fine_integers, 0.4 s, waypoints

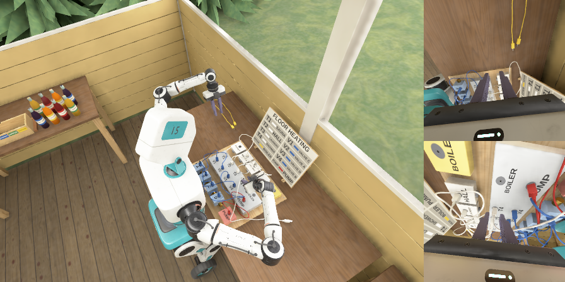R 419 -55 98, 0 64 -77, -100 0 -1, 30. L 481 378 241, 0 -25 -97, 100 0 0, 30. Base. Camera 28 -599 1383, 22 56 -80, 88 -46 -8
41869,-5478,9839,-18218,18103,6571,2979,48074,37840,24146,20889,20887,-2664,2978,0,0,0

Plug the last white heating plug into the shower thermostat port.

42679,-11773,19190,-18572,18384,6144,2979,48061,37846,24132,20886,20889,-2660,2978,5,-1,0
